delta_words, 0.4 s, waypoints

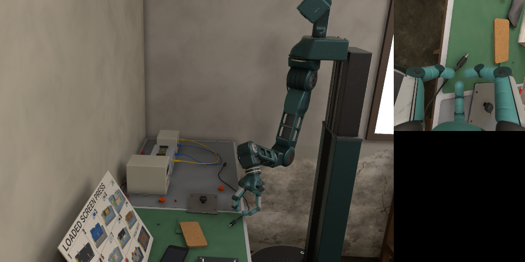R 179 756 1252, -42 83 -38, -89 -28 37, 21, tips 0 -19 136, 16 9 137, -16 9 137. Base. Camera 791, 1 33 95, 100 -3 0

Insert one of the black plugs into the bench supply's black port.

R left 13 down 29 near 13 cw 1 open 1t500500500i500500500m500500500 B500500500
